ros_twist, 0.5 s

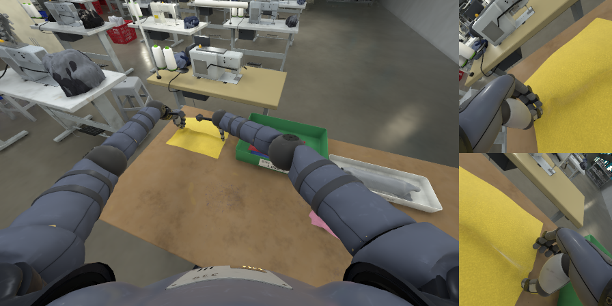R 718 25 29, 2 -1 -100, 98 -21 2, 60, tips 14 10 124, 21 85 125, 4 84 125, -13 82 122, -27 87 110. L 763 262 40, 3 -1 -100, -97 23 -3, 0, tips 16 -44 122, 20 -56 125, 4 -53 124, -13 -51 122, -27 -52 109. Base. Head 0 52. Camera 125 0 621, 61 0 -79, 0 -100 0

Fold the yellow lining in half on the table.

right_twist: {linear: {x: 0.007, y: 0.007, z: -0.005}, angular: {x: 0.00, y: 0.00, z: 0.00}}
right_gripper: {position: 0.061}
right_thumb: {thumb_x: 0.000, thumb_y: 0.000, thumb_z: 0.000}
right_index: {index_x: 0.000, index_y: 0.000, index_z: 0.000}
right_middle: {middle_x: 0.000, middle_y: 0.000, middle_z: 0.000}
right_ring: {ring_x: 0.000, ring_y: 0.000, ring_z: 0.000}
right_little: {little_x: 0.000, little_y: 0.000, little_z: 0.000}
left_twist: {linear: {x: 0.000, y: 0.000, z: 0.000}, angular: {x: 0.00, y: 0.00, z: 0.00}}
left_gripper: {position: 0.000}
left_thumb: {thumb_x: 0.000, thumb_y: 0.000, thumb_z: 0.000}
left_index: {index_x: 0.000, index_y: 0.000, index_z: 0.000}
left_middle: {middle_x: 0.000, middle_y: 0.000, middle_z: 0.000}
left_ring: {ring_x: 0.000, ring_y: 0.000, ring_z: 0.000}
left_little: {little_x: 0.000, little_y: 0.000, little_z: 0.000}
cmd_vel: {linear: {x: 0.000, y: 0.000}, angular: {z: 0.000}}
head: {pan: 0.00, tilt: 0.00}
